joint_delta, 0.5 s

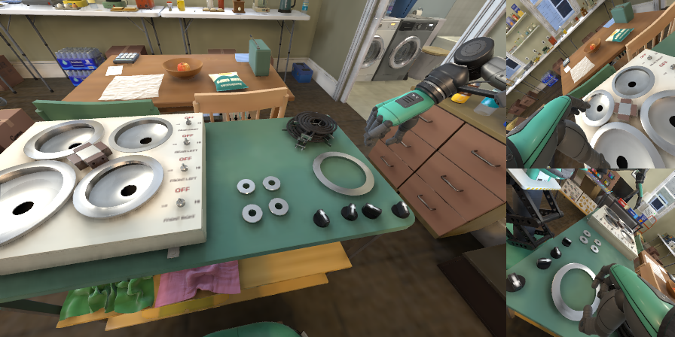R joints 100 74 -80 76 124 -94 -86, 499 -411 901, 1 0 -100, -2 100 0, 20, tips 17 22 107, 17 71 108, 6 43 74, -10 40 66, -22 39 60. L joints 89 82 -47 109 81 -84 25, 517 378 1025, 0 0 -100, -100 0 0, 96, tips 15 12 123, 21 -106 124, 4 -106 125, -13 -107 122, -28 -104 102. Torso joints 156. Base. Head -10 33. Camera 192 -17 1194, 67 -14 -73, -17 -99 4

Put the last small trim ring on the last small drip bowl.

R500500500500500500500501t500500500m500501499r500500500l500500500 B500484500
